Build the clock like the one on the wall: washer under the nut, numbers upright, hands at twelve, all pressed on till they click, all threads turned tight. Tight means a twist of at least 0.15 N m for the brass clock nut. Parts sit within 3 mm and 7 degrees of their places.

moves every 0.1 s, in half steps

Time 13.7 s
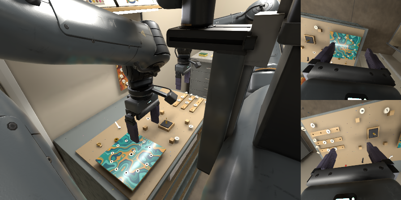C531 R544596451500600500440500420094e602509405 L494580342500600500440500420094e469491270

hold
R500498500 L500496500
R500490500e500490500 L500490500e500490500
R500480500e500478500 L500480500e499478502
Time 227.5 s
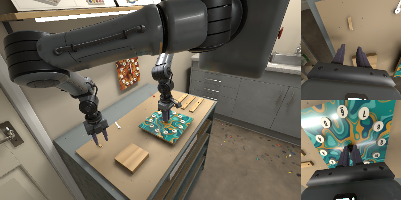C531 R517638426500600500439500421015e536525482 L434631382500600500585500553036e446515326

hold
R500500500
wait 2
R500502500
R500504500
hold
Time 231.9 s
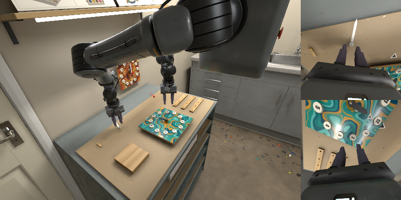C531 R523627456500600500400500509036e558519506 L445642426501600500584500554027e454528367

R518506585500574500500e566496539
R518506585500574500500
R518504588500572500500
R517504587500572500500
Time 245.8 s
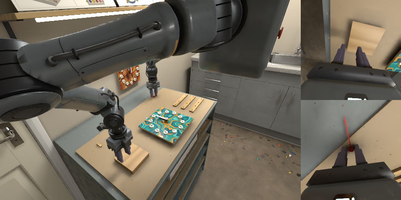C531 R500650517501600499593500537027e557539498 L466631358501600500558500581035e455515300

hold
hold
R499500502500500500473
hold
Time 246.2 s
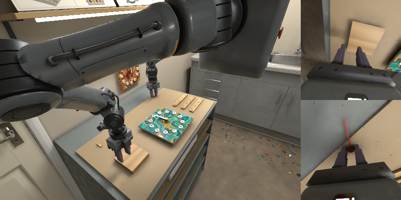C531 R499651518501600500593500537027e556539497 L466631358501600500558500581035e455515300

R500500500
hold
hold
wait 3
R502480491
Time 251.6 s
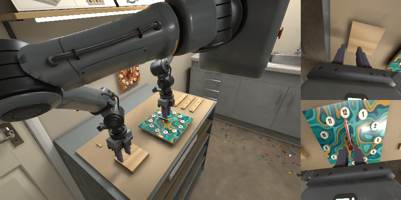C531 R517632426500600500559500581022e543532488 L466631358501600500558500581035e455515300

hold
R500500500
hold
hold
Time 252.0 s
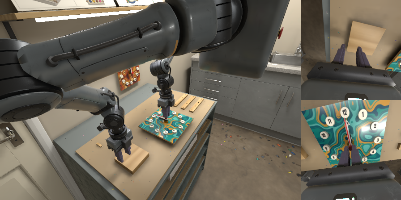C531 R517632426501600500559500581010e542532487 L466631358501600500558500581035e455515300

hold
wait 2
R500510500
R500522500
R501526498
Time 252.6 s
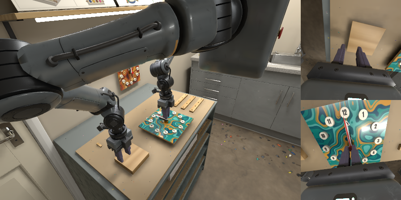C531 R517633426501600500559500581010e543533487 L466631358501600500558500581035e455515300

R503530500
R503532500
hold
R501500498
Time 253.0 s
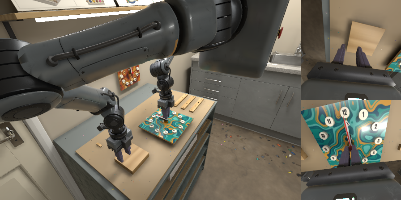C531 R517633426501600500559500581010e543533487 L466631358501600500558500581035e455515300

hold
L500498500
R500502500
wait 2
R500496500
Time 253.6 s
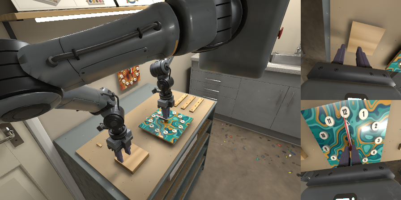C531 R517633426501600500559500581010e543533487 L466631358501600500558500581035e455515300

R500490500
R500476500
R500464500500500500540
R498448499500500500540e486452507
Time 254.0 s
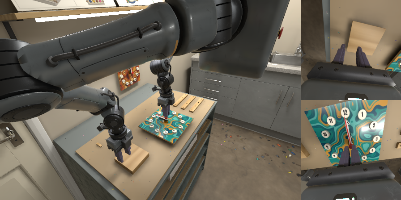C531 R517628426500600500559500581010e542531488 L466631358501600500558500581035e455515300

R500430500500500500540e478424505
R499418502500500500540e478408505
R500416500500500500540e482410500
R501428498500500500540e487420497
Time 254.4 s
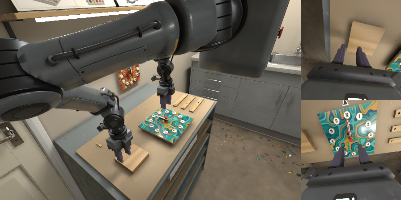C531 R517611426500600500559500581050e538512489 L466631358501600500558500581035e455515300

R500448500500500497540e493442496
R502470501500500497530e500468503
hold
hold
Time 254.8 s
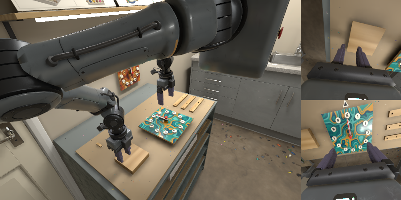C531 R517603426501600500559500581094e537504489 L466631358501600500558500581035e455515300

hold
hold
hold
hold
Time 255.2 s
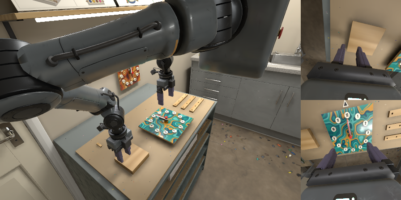C531 R517604426501600500559500581094e537504489 L466631358501600500558500581035e455515300

hold
hold
hold
hold
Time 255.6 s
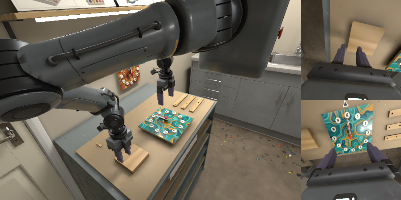C531 R517604426501600500559500581094e537504489 L466631358501600500558500581035e455515300

done
